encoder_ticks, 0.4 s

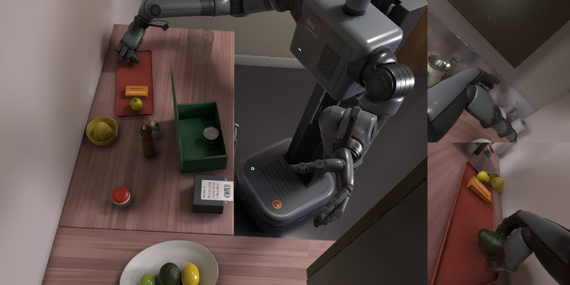R joints 8 51 9 78 74 -55 -64, 587 -561 52, 31 -20 -93, 78 62 13, 49, tips 17 11 124, 26 74 125, 6 78 124, -15 72 121. L joints 14 13 13 144 -17 -80 102, 505 398 452, 98 -13 -13, -13 -99 3, 96, tips 17 13 122, 29 -106 123, 6 -107 125, -18 -107 121. Torso joints 697. Base. Camera 866 572 1135, -30 -46 -84, -88 48 5
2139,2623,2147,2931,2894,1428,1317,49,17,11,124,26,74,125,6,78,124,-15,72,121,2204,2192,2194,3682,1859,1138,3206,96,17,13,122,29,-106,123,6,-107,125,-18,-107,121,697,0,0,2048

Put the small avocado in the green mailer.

1993,2607,2158,3172,2721,1462,1558,35,18,22,123,25,68,124,6,75,124,-15,70,120,2203,2192,2195,3682,1860,1138,3206,96,17,13,122,29,-106,124,6,-107,125,-18,-107,121,697,0,0,2048
